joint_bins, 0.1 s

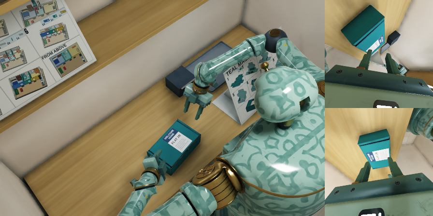R joints 89 24 -103 99 115 -65 -15, 404 4 198, -10 39 -91, -97 -23 1, 50. L joints 39 83 -84 128 -4 -2 -6, 335 224 159, 50 -68 -53, 64 -12 76, 40. Torso joints 462. Base. Camera -163 523 1365, 47 -31 -83, -60 -80 -5

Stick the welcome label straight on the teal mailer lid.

done
